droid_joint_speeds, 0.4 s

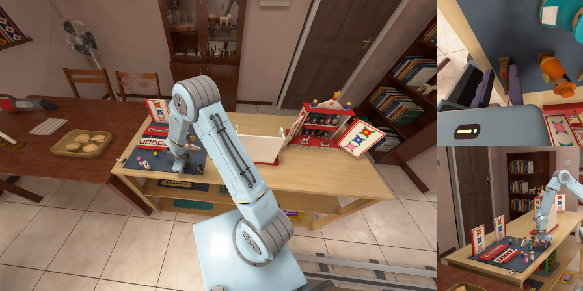R joints -19 44 8 112 -20 29 144, 493 196 33, 0 0 -100, 90 -43 0, 28. Torso joints 525. Base. Head -19 49. Camera 14 159 709, 62 -21 -76, -32 -95 0

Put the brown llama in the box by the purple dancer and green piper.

[0.00, -0.01, 0.00, 0.00, 0.00, 0.00, 0.00, 1.00, 0.000, 0.000, 0.000, 0.000, 0.00, 0.00]
